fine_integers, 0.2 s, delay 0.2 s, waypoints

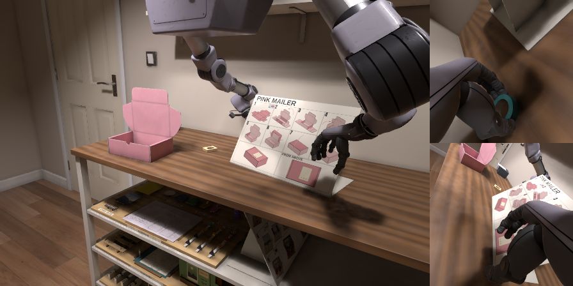R 240 -240 938, 5 20 -98, 25 94 21, 58, tips 15 10 124, 24 83 125, 5 83 125, -14 83 122, -36 84 109. L 569 270 817, 19 1 -98, -8 100 -1, 38, tips 14 -16 124, 22 -68 126, 5 -71 125, -12 -63 122, -36 -87 110. Base. Camera -498 -587 1217, 65 71 -29, 74 -67 2
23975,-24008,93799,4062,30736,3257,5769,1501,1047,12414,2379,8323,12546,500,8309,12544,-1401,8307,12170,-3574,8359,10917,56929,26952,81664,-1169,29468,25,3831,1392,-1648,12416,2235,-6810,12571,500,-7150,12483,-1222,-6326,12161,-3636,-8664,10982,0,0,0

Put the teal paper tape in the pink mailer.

23947,-23933,93746,3975,30700,3145,5810,1508,1078,12460,2338,8349,12542,500,8322,12547,-1369,8252,12193,-3523,8276,10913,56929,26952,83664,-1365,29498,126,2400,1550,-2954,12242,2134,-5895,12363,500,-6867,12392,-1225,-6256,12159,-3692,-8792,10939,-38,5,3
